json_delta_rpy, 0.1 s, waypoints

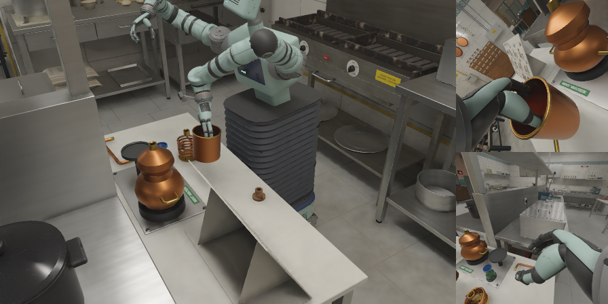R 499 -214 443, 11 66 -75, 99 -17 -1, 46, tips 13 10 105, 18 69 105, 3 68 105. L 514 219 193, 2 5 -100, -37 -93 -5, 69, tips 13 -6 107, 18 -89 104, 3 -85 107. Base. Camera 1193 1297 927, -49 -68 -54, -80 60 -3

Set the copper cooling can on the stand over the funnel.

{"right": {"position": {"x": -0.5, "y": -0.7, "z": 0.3}, "rotation": {"roll": 0.2, "pitch": 0.0, "yaw": -0.6}, "grip": 0.58, "thumb": {"thumb_x": 0.1, "thumb_y": -0.9, "thumb_z": 0.0}, "index": {"index_x": -0.1, "index_y": 0.6, "index_z": 0.9}}, "left": {"position": {"x": -0.7, "y": -1.7, "z": 2.0}, "rotation": {"roll": 0.1, "pitch": -0.2, "yaw": 0.0}, "grip": 1.00, "thumb": {"thumb_x": 3.0, "thumb_y": 44.0, "thumb_z": -20.0}, "index": {"index_x": 1.7, "index_y": -8.5, "index_z": -3.8}, "middle": {"middle_x": -4.6, "middle_y": -33.2, "middle_z": -15.1}}, "base": {"forward": 34.1, "left": 56.6, "turn_left": -7.0}}
